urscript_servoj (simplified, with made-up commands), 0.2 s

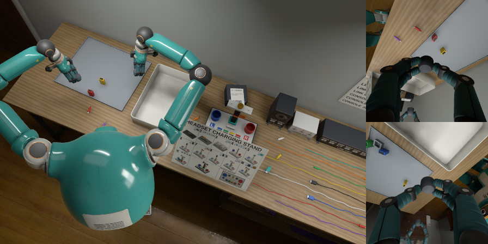R joints 116 69 -83 95 -58 84 41, 478 -155 303, -6 24 -97, -98 -18 2, 20, tips 0 -19 144, 12 20 146, -12 18 146. L joints 107 68 -74 101 -69 80 67, 488 144 276, 5 -25 -97, 98 18 0, 22, tips 0 19 144, 12 -19 146, -12 -20 146. Torso joints 458. Base. Camera -357 -221 1492, 41 -10 -91, -12 -99 6
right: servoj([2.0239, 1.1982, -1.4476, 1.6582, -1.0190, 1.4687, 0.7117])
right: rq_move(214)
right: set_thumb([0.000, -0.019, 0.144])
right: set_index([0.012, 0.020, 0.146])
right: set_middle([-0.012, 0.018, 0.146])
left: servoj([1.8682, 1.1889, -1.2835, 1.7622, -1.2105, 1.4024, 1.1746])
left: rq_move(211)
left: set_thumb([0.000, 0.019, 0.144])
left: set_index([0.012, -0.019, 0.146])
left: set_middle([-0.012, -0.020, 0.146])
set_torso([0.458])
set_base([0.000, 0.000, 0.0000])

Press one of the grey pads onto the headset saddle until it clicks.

right: servoj([2.0227, 1.2017, -1.4472, 1.6598, -1.0185, 1.4683, 0.7097])
right: rq_move(244)
right: set_thumb([0.000, 0.006, 0.131])
right: set_index([0.012, -0.003, 0.136])
right: set_middle([-0.012, -0.002, 0.138])
left: servoj([1.8699, 1.1865, -1.2839, 1.7626, -1.2114, 1.4029, 1.1781])
left: rq_move(240)
left: set_thumb([0.000, -0.006, 0.131])
left: set_index([0.012, 0.002, 0.137])
left: set_middle([-0.012, 0.001, 0.137])
set_base([-0.002, -0.012, -0.0302])
